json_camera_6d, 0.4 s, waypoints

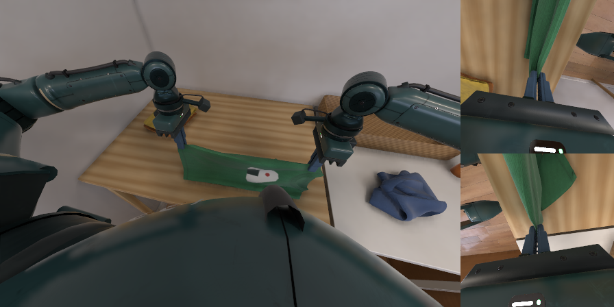R 229 34 426, -3 67 74, 21 -72 66, 4. L -150 -31 474, -2 67 74, -20 73 -66, 5. Base. Head 14 53. Camera 1275, 0 -61 -79
{"right": {"position": [0.229, 0.034, 0.426], "rotation": [-0.976, -0.177, 0.125, 0.215, -0.723, 0.657], "gripper": 0.004}, "left": {"position": [-0.150, -0.031, 0.474], "rotation": [0.979, 0.163, -0.123, -0.204, 0.726, -0.657], "gripper": 0.005}, "base": [0.000, 0.000, 0.000], "head": [0.248, 0.919]}

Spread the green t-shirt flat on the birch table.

{"right": {"position": [0.231, 0.032, 0.443], "rotation": [-0.976, -0.181, 0.120, 0.213, -0.686, 0.696], "gripper": 0.003}, "left": {"position": [-0.148, -0.033, 0.491], "rotation": [0.979, 0.160, -0.126, -0.202, 0.685, -0.700], "gripper": 0.007}, "base": [0.000, 0.000, 0.000], "head": [0.248, 0.918]}
